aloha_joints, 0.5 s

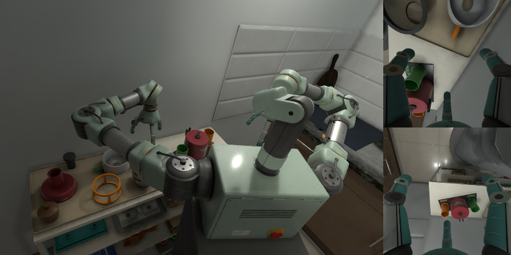R joints 111 40 -76 127 -105 127 137, 339 -160 1147, 0 0 -100, 0 100 0, 142, tips 0 -82 147, 71 41 147, -71 41 147. L joints 87 57 -81 107 -130 118 88, 471 316 984, 1 0 -100, 21 98 0, 137, tips 0 76 147, 66 -39 147, -66 -38 147. Torso joints 376. Base. Camera -342 305 1672, 78 -18 -60, -10 -98 17
[1.516, 0.996, -1.421, 1.869, -2.272, 2.057, 1.536, 0.96, 0.000, 0.076, 0.147, 0.066, -0.039, 0.147, -0.066, -0.038, 0.147, 1.935, 0.705, -1.318, 2.211, -1.837, 2.217, 2.383, 1.00, 0.000, -0.082, 0.147, 0.071, 0.041, 0.147, -0.071, 0.041, 0.147, 0.376, 0.000, 0.000, 0.000]

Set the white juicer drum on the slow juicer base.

[1.386, 1.317, -1.430, 1.878, -2.231, 1.871, 1.322, 0.96, 0.000, 0.076, 0.147, 0.066, -0.039, 0.147, -0.066, -0.038, 0.147, 1.935, 0.705, -1.320, 2.209, -1.839, 2.217, 2.381, 1.00, 0.000, -0.082, 0.147, 0.071, 0.041, 0.147, -0.071, 0.041, 0.147, 0.376, 0.000, 0.000, 0.000]
